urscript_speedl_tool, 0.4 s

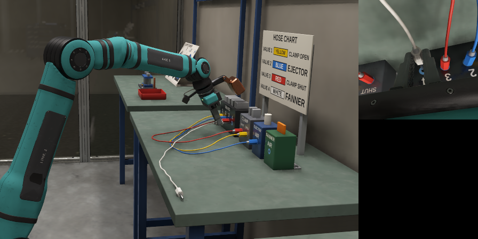R 165 404 1722, 42 90 8, -19 0 98, 16. Camera 463, 1 23 97, 100 -3 0

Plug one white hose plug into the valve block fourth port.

speedl(in_tool([-0.059, -0.001, 0.027, 0.00, 0.00, 0.00]), a=5)
rq_move(255)
